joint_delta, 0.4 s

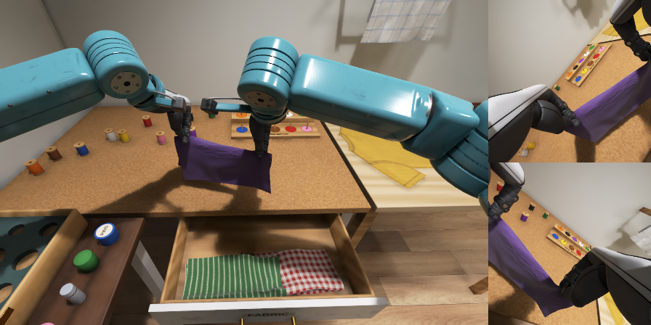R joints 105 15 -79 93 54 -99 83, 593 -38 974, 2 0 -100, 98 -21 2, 0, tips 15 33 124, 21 44 124, 6 43 123. L joints 106 37 -81 96 65 -75 48, 627 144 975, 2 0 -100, -98 21 -2, 0, tips 11 -57 119, 21 -42 122, 4 -69 123. Torso joints 198. Base. Head 0 40. Camera 201 0 1260, 76 0 -64, 0 -100 0

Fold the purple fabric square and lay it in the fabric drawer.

R487569508613505506485500t504530487i498483491m499494496 L511506483628458428667500t507485492i497513493m500503499 B500500500
